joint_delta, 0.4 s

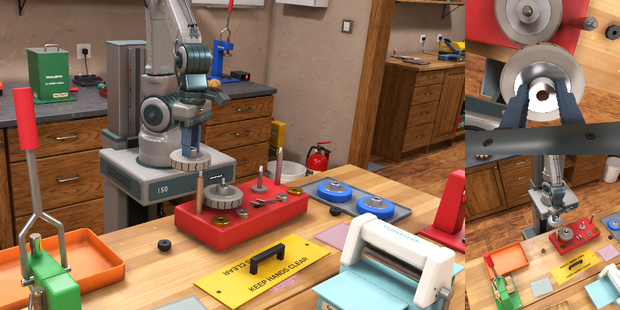R joints -28 -5 -45 129 -5 54 -37, 363 -107 195, 1 -1 -100, 39 -92 1, 31. Torso joints 539. Base. Camera 1319 -788 599, -72 61 -33, 63 77 7

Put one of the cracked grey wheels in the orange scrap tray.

R592605379453599480275469 B500500500
